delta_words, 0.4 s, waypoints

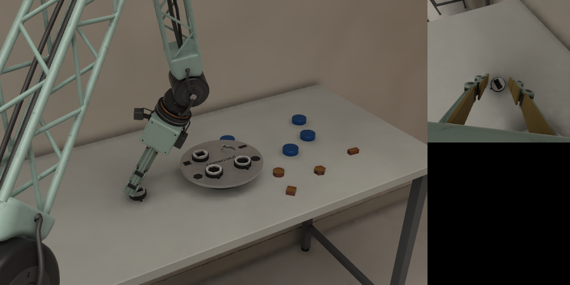R -244 729 1043, -49 87 9, 18 0 98, 63. Base. Camera 787, -2 51 86, 100 4 0

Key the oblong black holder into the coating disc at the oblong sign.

R down 19 cw 1 B500500500
